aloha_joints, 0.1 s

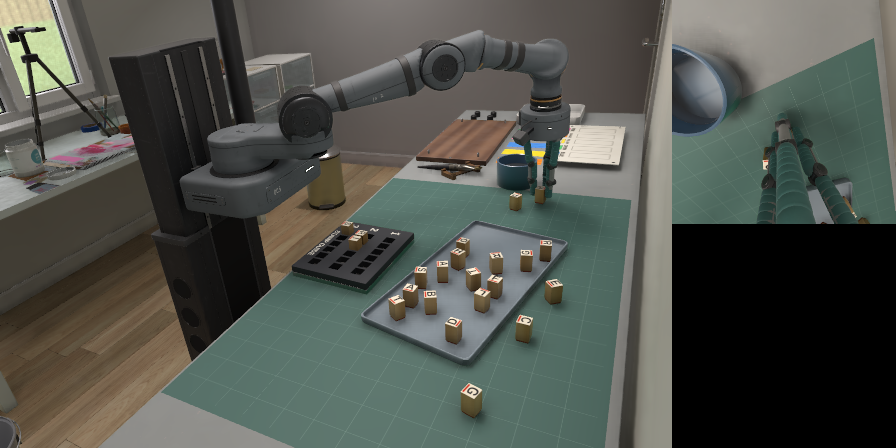R joints -13 -24 70 34 -23 86 -97, 631 369 38, 2 6 -100, 95 32 4, 24. Torso joints 737. Base. Camera 791 -808 546, -48 76 -44, 87 48 -11
[-0.235, -0.416, 1.230, 0.595, -0.397, 1.495, -1.695, 0.18, 0.737, 0.000, 0.000, 0.000]

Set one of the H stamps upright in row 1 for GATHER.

[-0.182, -0.475, 1.137, 0.671, -0.405, 1.521, -1.630, 0.11, 0.737, 0.000, 0.000, 0.000]
